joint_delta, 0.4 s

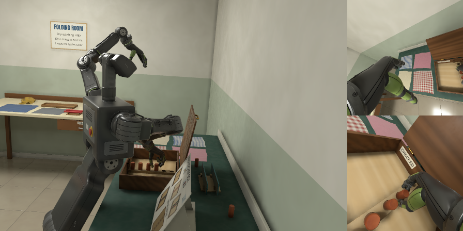R joints 83 -23 -119 80 51 -77 118, 382 198 62, 0 0 -100, 100 0 0, 34, tips 15 22 124, 23 71 125, 6 71 125, -10 40 66, -22 39 59. L joints 9 127 27 71 122 -95 0, 346 477 635, 0 0 -100, -100 0 0, 96, tips 15 12 123, 21 -106 124, 4 -106 125, -13 -107 122, -28 -104 102. Torso joints 475. Base. Camera -382 -1327 777, 48 85 -23, 88 -48 6

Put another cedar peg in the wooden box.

R488565652589456374411499t500500500i500500500m500500500r500500500l500500500 L501499500501500500501500 B500500500
